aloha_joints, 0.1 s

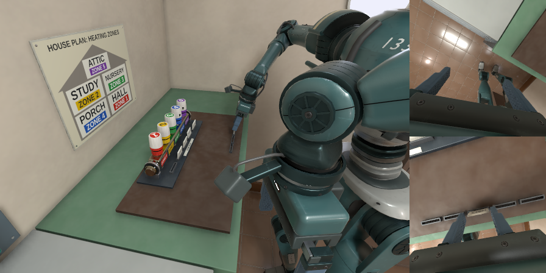R joints 81 92 -117 136 -134 60 -106, 296 -361 59, 26 -8 -96, -28 -96 0, 52. L joints -32 130 28 123 -67 64 -132, 370 270 236, 0 0 -100, 0 -100 0, 110. Torso joints 490. Base. Camera 488 437 520, -6 -84 -54, -100 7 0
[-0.565, 2.263, 0.484, 2.153, -1.163, 1.116, -2.297, 1.00, 1.407, 1.599, -2.046, 2.365, -2.344, 1.047, -1.846, 0.47, 0.490, 0.000, 0.000, 0.000]

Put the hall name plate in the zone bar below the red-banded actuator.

[-0.565, 2.262, 0.484, 2.154, -1.164, 1.116, -2.297, 1.00, 1.381, 1.575, -2.064, 2.341, -2.381, 1.014, -1.825, 0.47, 0.490, 0.000, 0.000, 0.000]
